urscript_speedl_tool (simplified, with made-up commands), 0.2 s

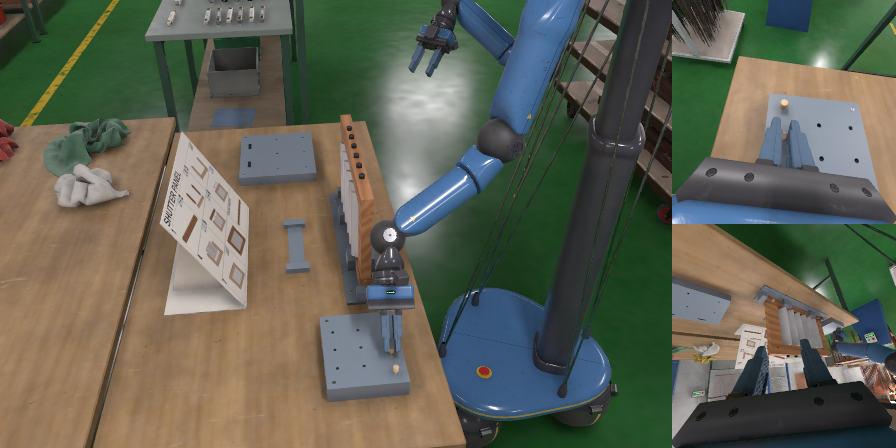R 232 640 1634, -45 68 -58, 79 0 -61, 45. L 97 913 833, 1 70 -71, -100 0 -2, 12. Base. Camera 982, -1 59 81, 100 2 0

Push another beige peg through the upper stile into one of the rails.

right: speedl(in_tool([0.000, 0.000, 0.000, 0.00, 0.00, 0.00]), a=5)
right: rq_move(133)
left: speedl(in_tool([-0.004, 0.001, -0.002, 0.00, 0.00, 0.00]), a=5)
left: rq_move(254)
set_base([0.000, 0.000, 0.00])
